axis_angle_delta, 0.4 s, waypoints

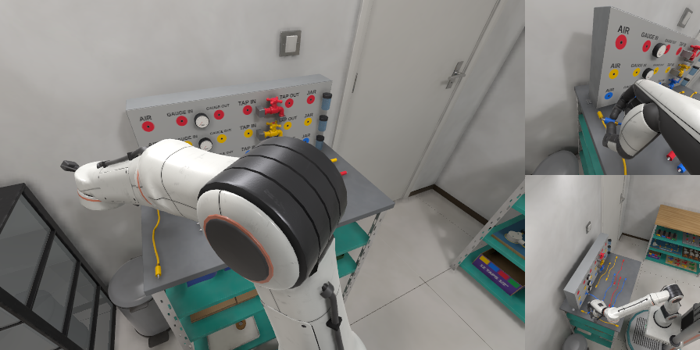R 673 226 68, 38 19 -91, 68 -72 13, 0, tips 26 51 154, 27 78 156, 9 64 89, -15 61 79, -31 60 72. Base. Head -23 38. Camera 20 123 586, 72 -31 -62, -40 -92 0

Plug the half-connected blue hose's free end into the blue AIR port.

position: 4.0 -3.3 -1.3; rotation: -0.19 -0.14 -0.97 29.1; thumb: 0.2 1.3 -0.6; index: 0.2 -1.2 -0.6; middle: 0.0 0.0 0.0; ring: 0.0 0.0 0.0; little: 0.1 0.0 0.0
base: 0.0 0.0 0.0
